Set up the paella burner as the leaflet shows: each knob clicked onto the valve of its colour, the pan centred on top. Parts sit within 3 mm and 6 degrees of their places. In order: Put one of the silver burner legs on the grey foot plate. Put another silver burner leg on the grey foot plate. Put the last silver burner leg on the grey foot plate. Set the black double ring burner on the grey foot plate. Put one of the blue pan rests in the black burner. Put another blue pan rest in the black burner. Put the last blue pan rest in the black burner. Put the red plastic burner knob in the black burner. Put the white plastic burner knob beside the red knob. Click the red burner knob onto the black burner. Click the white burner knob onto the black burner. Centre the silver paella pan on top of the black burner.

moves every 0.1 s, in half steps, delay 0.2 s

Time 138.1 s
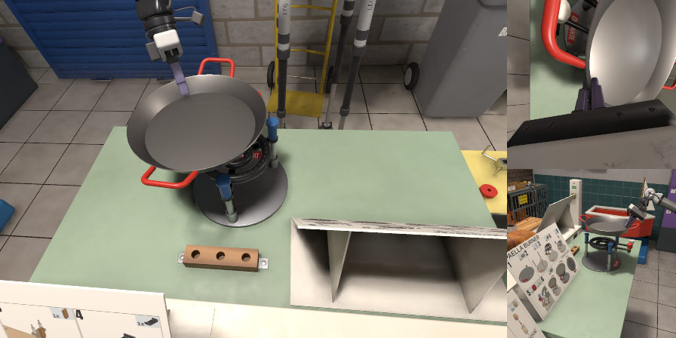C552 R456599388522585452534447422003e470579498

R542504490493496496500
R525502495
R513498497493498496500
hold
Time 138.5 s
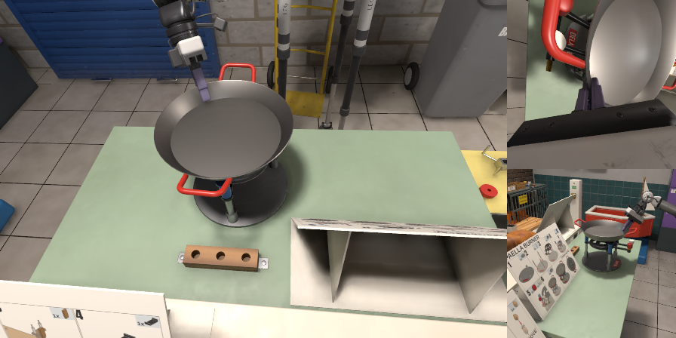C552 R467602385523585453536448423003e470581498

hold
hold
hold
hold
hold
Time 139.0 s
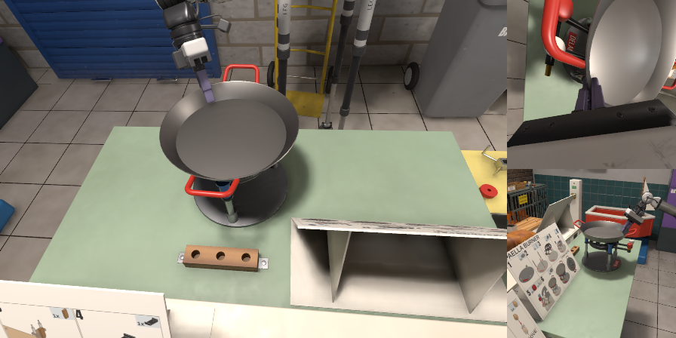C552 R469602385523585453537447423003e470581498

hold
R500494500494500495500
R501492498
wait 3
R503504500
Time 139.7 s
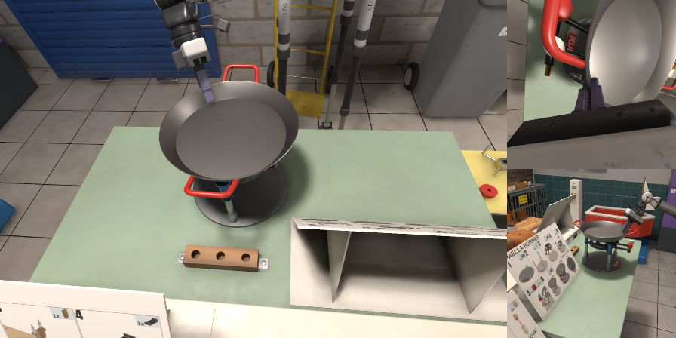C552 R469602385524585453537447423003e470581497

R504514498491500498500
R503520500
R500514500
R500506500
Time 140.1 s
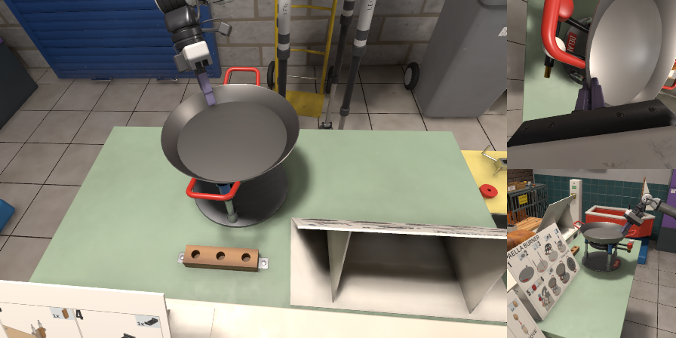C552 R469605385523585452537447424003e470582498

hold
hold
R501502498503500500519
hold
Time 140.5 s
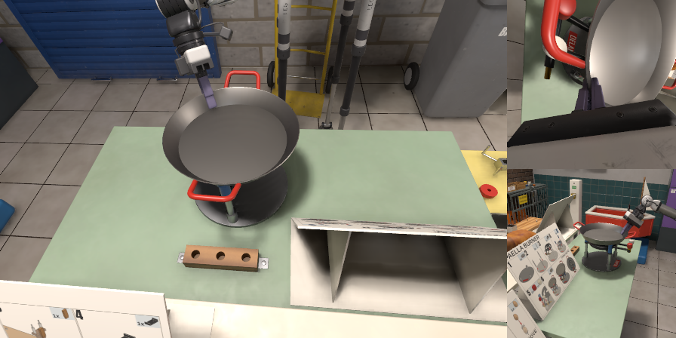C552 R469606385523584452537446424003e470584498

hold
hold
hold
hold
